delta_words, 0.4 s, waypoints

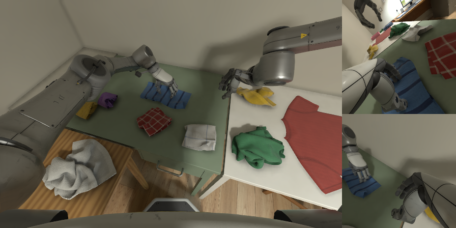R 220 441 441, -26 97 2, 8 0 100, 34, tips 14 25 134, 25 76 135, 7 76 135, -11 76 132. L -31 598 582, 1 100 0, -94 1 33, 55, tips 13 -15 134, 25 -86 135, 7 -87 135, -12 -87 131. Base. Head 0 53. Camera 1394, 0 80 59, 100 0 0

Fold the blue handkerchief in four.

R right 0 open 1t500500500i500501500m500500501r500499500 L down 2 tipaway 0 close 7t501495500i500505500m500504500r500504500 B500500500 E500500
